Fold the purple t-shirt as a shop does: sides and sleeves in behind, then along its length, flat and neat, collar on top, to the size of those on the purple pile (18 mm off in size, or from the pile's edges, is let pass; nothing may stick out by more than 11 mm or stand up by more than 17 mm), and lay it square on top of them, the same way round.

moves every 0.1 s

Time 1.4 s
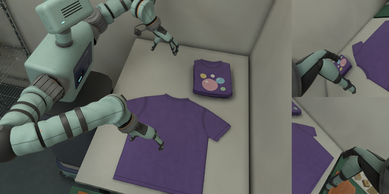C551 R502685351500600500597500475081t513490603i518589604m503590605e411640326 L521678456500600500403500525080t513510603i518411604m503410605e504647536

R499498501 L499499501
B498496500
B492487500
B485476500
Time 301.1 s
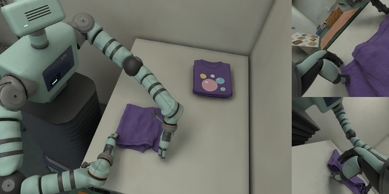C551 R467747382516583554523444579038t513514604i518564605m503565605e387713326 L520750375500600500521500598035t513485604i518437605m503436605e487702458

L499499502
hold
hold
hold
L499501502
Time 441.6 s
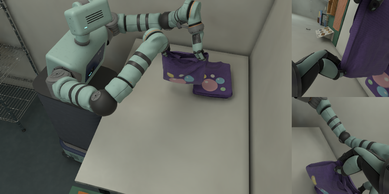C551 R525683460531595508514487598004t513531604i518548605m504548605e464667378 L564683454551586504514487598003t512469604i517453605m503453604e528687524

B508525507
B503511503
hold
hold
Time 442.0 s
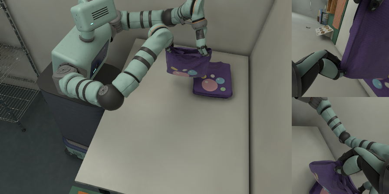C551 R528683464531595509513486598004t513531604i518548605m504548605e469667384 L567682458551586505513486598003t512469604i517453605m503453604e531686530

hold
hold
hold
hold
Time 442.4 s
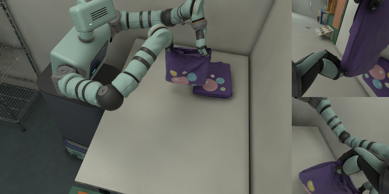C551 R528683464530595509513487598004t513531604i518548605m504548605e470667384 L567683459551586505513486598003t512469604i517453605m503453604e531687531

hold
hold
hold
hold
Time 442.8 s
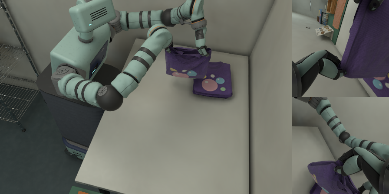C551 R528683464531595509513487598004t513531604i518548605m504548605e470667384 L567682458551586505513486598003t512469604i517453605m503453604e531687531

hold
hold
hold
hold
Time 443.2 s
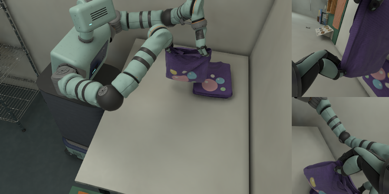C551 R528683464531595509513487598004t513531604i518548605m504548605e470667384 L567683458551586505513486598003t512469604i517453605m503453604e531687531

hold
hold
hold
hold
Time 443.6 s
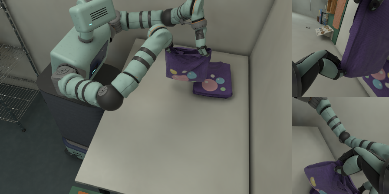C551 R528683464531595509513487598004t513531604i518548605m504548605e470667384 L567682458551586505513486598003t512469604i517453605m503453604e531687531

hold
hold
hold
hold
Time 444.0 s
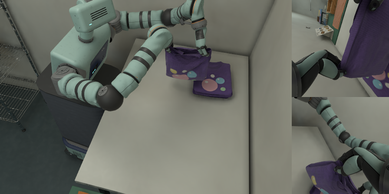C551 R528683464531595509513487598004t513531604i518548605m504548605e470667384 L567682458551586505513486598003t512469604i517453605m503453604e531687531

hold
hold
hold
hold
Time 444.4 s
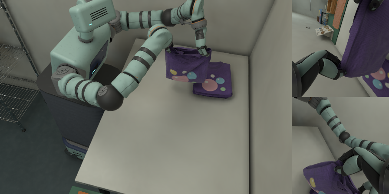C551 R528683464531595509513487598004t513531604i518548605m504548605e470667384 L567683458551586505513486598003t512469604i517453605m503453604e531687531

hold
hold
hold
hold
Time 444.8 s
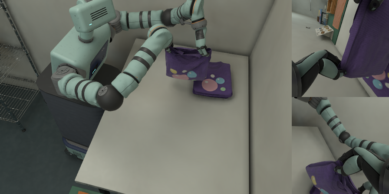C551 R528683464531595509513487598004t513531604i518548605m504548605e470667384 L567683458551586505513486598003t512469604i517453605m503453604e531687531

hold
hold
hold
hold
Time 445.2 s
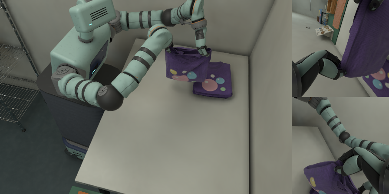C551 R528683464531595509513487598004t513531604i518548605m504548605e470667384 L567683458551586505513486598003t512469604i517453605m503453604e531687531

R500499499 L500499500
R501499498 L501499498
R503499497 L503498497499500499500
R505498496 L504498496498499498500
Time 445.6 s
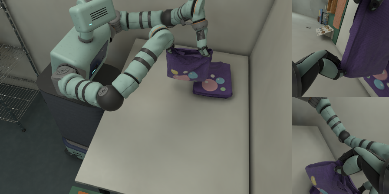C551 R529683463531595509513487598004t513531604i518548605m504548605e470667384 L568683457551586505513487598003t512469604i517453605m503453604e531687530

R506498494 L506499495498499498500
R507499493 L508499494498499498500
R509499492 L509499492497499498500
R511499491 L510499491497499498500
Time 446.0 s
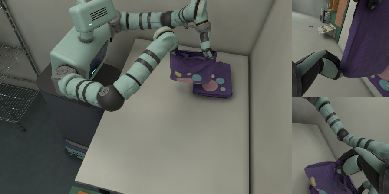C551 R534683460531595509513486598004t513531604i518548605m504548605e471668385 L573683454554584502511491599003t512469604i517453605m503453604e531688527

R512500491 L511500491497499497500
R513500491 L512500491496499497500
R514500490500501499500 L514500491496499497500
R515500490 L515500491496499497500
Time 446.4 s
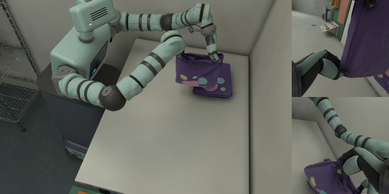C551 R540684455531595509514486598004t513531604i518548605m504548605e472669386 L579683450557582499509495599003t512469604i517453605m503453604e531689523

R515500491 L515500492496499496500t502489497i500507498
R516500492 L515500493496499496500t502487496i500508497m500504499
R516500493t501513495i499491497m500495498 L516501493496498497500t502489497i500507498m500503499
R516500493t502515494i499489496m500494497 L517501494495498497500t502490497
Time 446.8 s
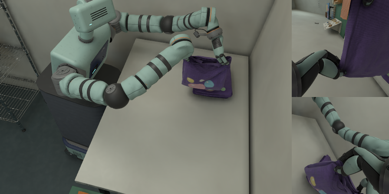C551 R548684452531595509514486598004t513532604i518548605m504548605e475670389 L587684446560580495507501600002t512468604i518453605m503453605e530690520

R516501494499501499500t502517493i499488495m500493497 L516501494495498496500
R516502495t502520491i499486494 L515502494496498496500
R515502495499500499500t503522490i499485493m500492496 L515502495496498497500
R514502495t503523490i499484493 L514502495496498497500
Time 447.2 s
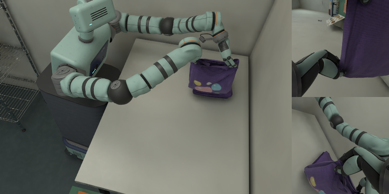C551 R556686449531595508514487598003t512532604i517547605m503548605e478671394 L595686443564576492504507600002t512468604i518454605m503453605e529690517

R513501495499500499500 L513502496497498497500
R511501496 L512501497497498497500
R510501497499501499500t504523489m501492496 L510501497497498497500
R508501498 L508501497497499498500
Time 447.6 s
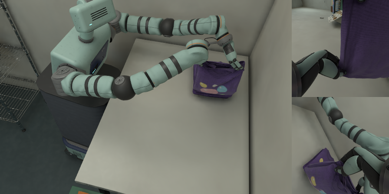C551 R562687447532595507514488598003t511532604i514547605m503548605e481671399 L601687441567574491502511599002t512468604i518454605m503453605e528690515

R506501498499500500500 L506501498498499498500
R505500498t504520492i503486495m500493497 L505501499498499498500
R503500499t503513495i503490497m500495498 L503500500
R502500500t502511496i502492497m500496498 L502499500
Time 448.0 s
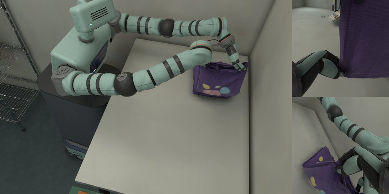C551 R565688446532595506514489598003t512531604i517547606m503548605e483671403 L604688440568572489501514599002t512468604i518454605m503453605e528690513

Ri500492497
hold
hold
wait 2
L497499502
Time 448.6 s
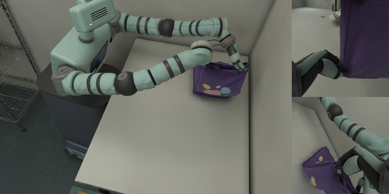C551 R565688446532595506514489598004t512531604i517547605m503548605e483671404 L604688440568572489501514599002t512468604i518454605m503453605e528689513

R496499501
hold
R497498500
hold
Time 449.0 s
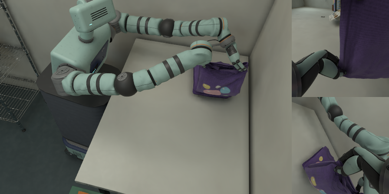C551 R565688446532595506514489598004t512531604i517547605m503548605e483671404 L604688440568572490501514599002t512468604i518454605m503453605e528690513

hold
hold
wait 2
R497499499 L497499500
R497499498 L496501499
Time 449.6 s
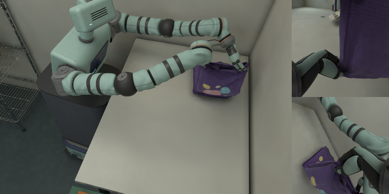C551 R565688446532595506514489598004t512531604i517547605m503548605e483671404 L604688440568572489501514599002t512468604i518454605m503453605e528690513

R497499498499500499500 L496502498
R496499498 L497502498499500500500
R496500499 L497502499
R497500499 L497502500
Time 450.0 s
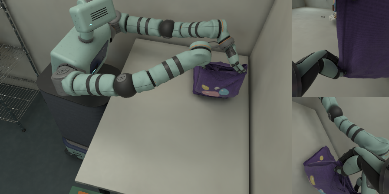C551 R564688445532594505514490598004t512531604i517547605m503548605e482671402 L603690439568572489501514599002t512468604i518454605m503453605e528691513

R497500500 L497503501
R497501501 L497504501
R498502502 L498504502500500501500
R498503503 L498504504
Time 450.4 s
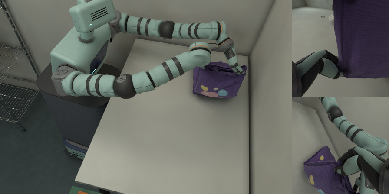C551 R564689445533594505514490598004t512531604i517547605m503548605e482672402 L603692439568572489501514599002t512468604i518454605m503453605e528693514

R498505506 L499505506500500501500
R499506508 L499505508
R499505509 L500504510501500501500
R499504511 L500503512501501502500
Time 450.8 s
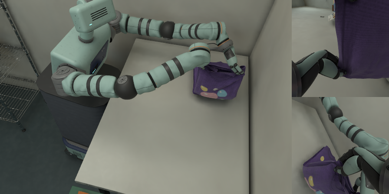C551 R564692448532594505514490598004t512531604i517547605m503548605e483673402 L603695442567574489501514599002t512468604i518454605m503453605e529695516

R500503513499501499500 L500502513501501502500
R500503516 L500502515501501502500
R500502518499500499500 L501502517502501502500
R500502519 L501502518502501502500
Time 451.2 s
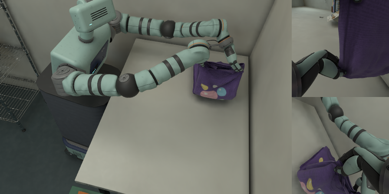C551 R565694453533594504515491598004t512531604i517547605m503548605e484674405 L604696448564576489502512599002t512468604i518454605m503453605e530697520

R500502519500500498500 L501502519501501502500
R501503518 L501503519501502502500
R501503518499500499500 L501503517502502502500
R500503516499500499500 L501503516502501501500
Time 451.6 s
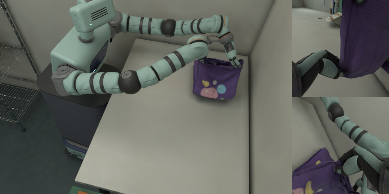C551 R567696463535594503515492599004t512531604i517547605m503548605e486675410 L606698457561578490504510599002t512468604i518454605m503453605e531698525

R499504515499500498500 L500504514502501502500
R500506514 L500504513502501502500
R500506514500500498500 L500504513502501502500
R499506513 L500505513502501502500
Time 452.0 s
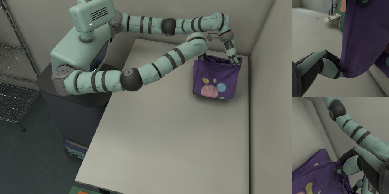C551 R568699469537593502515492599004t512531604i517547605m503548605e487676413 L606701463559580491505507600002t512468604i518454605m503453605e532699528

R499506512500500498500 L500506512503501501500m500503499
R499506512499500498500 L500506511503501501500
R499506511 L500506510502501502500
R499507510500500499500 L499506510501501502500t502489496
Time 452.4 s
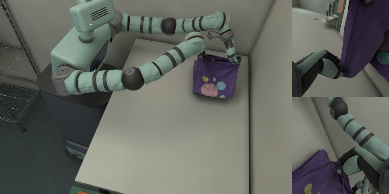C551 R568702475539592501514493599004t512531604i517547605m503548605e488677416 L607704468557582493507504600002t512469604i518454605m503454605e532700530

R499507509500501498500 L499505509502501501500
R499506508 L499505508502501501500
R499505507500500499500 L499505507
R499505507499500499500 L499504507501501501500
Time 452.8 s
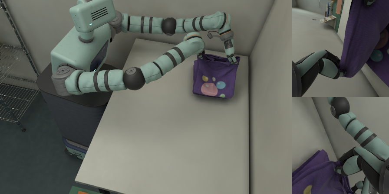C551 R569705478540592501515493599004t512531604i517547605m503548605e489679418 L608707471555583494508502600002t512468604i518453605m503454605e532701533

R499505507 L499504506502501501500
R499503505500500499500 L499503505
R498501503 L498501503
hold
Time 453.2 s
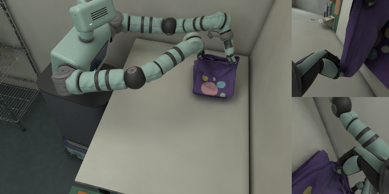C551 R570708481541591500515493599004t512531604i517547605m503548605e489680419 L608710474554584495509500600002t512468604i518453605m503454605e532702533

hold
hold
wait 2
R498498498 L498498498
hold
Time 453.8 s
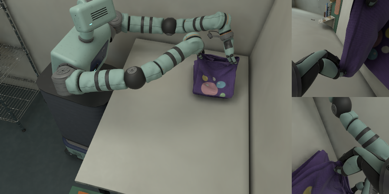C551 R570708481541591500515493599004t512531604i517547605m503548605e489680419 L608710473554584495509500600002t512468604i518453605m503454605e532702533

hold
hold
hold
R497501502500500499500 L499499503500500501500
R498503504 L499501505501500501500
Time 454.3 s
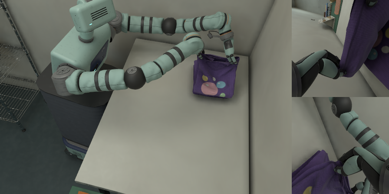C551 R570708481541591500515493599004t512531604i517547605m503548605e489680419 L608710474554584495509500600002t512468604i518453605m503454605e532702533

R499505505 L499503506502501501500
R498506507499500499500 L499505508502501502500
R498507508 L500506509
R499508508500500498500 L500506510502501502500
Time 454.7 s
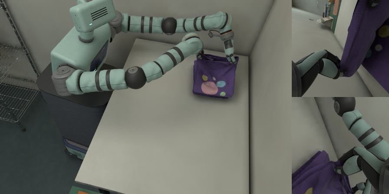C551 R570712484542591499515494599004t512531604i517547605m503548605e490682421 L609713477552585496510499599002t512468604i518453605m503454605e532702534

R499510509500500498500 L500507511502501502500
R499511509499500499500 L500508511502501502500
R499511510499500499500 L500510512503501503500
R499511510499500498500 L500510512503501503500
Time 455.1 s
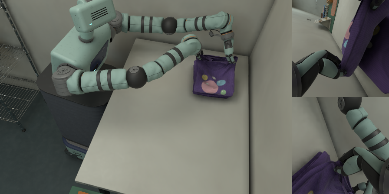C551 R571717489544590498515495599004t512531604i517547605m503548605e490684424 L610717483548588498512496599002t512468604i518453605m503454605e532702535

R499512509 L500510511503500503500
R499512509500500498500 L500510511503500502500
R499511509 L499511510502501502500
R498512509499500499500 L499511510502501503500
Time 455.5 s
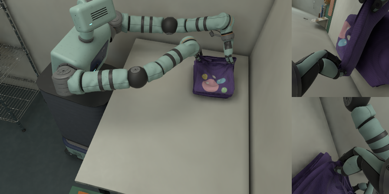C551 R571723493546589498515495599004t512531604i517547605m503548605e491688427 L611723487545589501513493599002t512468604i518453605m503454605e532702535

R498511508499500498500 L499510510502500502500
R499510506499500498500 L499509508502500502500
R499508505 L498508507502500502500
R498507504499500499500 L498507506
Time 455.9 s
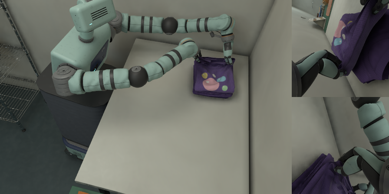C551 R572728496548588496514496599004t512531604i517547605m503548605e491690430 L611727491542591503514491599002t512469604i518453605m503454605e532702535

R498506504 L498507505501500501500
R498505504 L498505504501501501500
L497501502
hold
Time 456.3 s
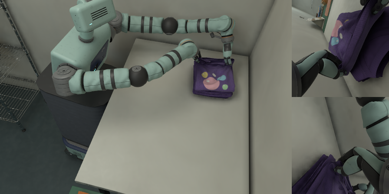C551 R572731498548587496514497599004t512531604i517547605m503548605e491692432 L612730493540592503515490598002t512469604i518453605m503454605e532702535

Li499508497
hold
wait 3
L496499500
hold
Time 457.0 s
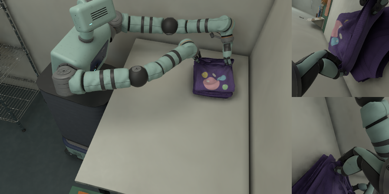C551 R572731498548587496514497599004t512531604i517547605m503548605e491692432 L611731493540592504515490598002t512469604i518453605m503454605e532703535

hold
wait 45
R498500500
R498501501 L497500501
R497501502 L497501502500499501500
